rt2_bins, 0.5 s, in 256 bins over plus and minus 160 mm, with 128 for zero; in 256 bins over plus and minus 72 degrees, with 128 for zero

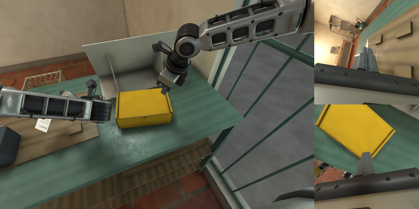R 476 -120 982, 23 18 -96, 73 -68 4, 0. L 507 262 965, 53 81 -25, 6 -33 -94, 0. Base. Head -12 49. Camera 117 -16 1330, 65 -14 -75, -21 -98 0

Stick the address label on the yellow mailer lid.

0 144 142 131 128 123 158 255 125 23 131 125 120 84 244 128 128 128 128 128
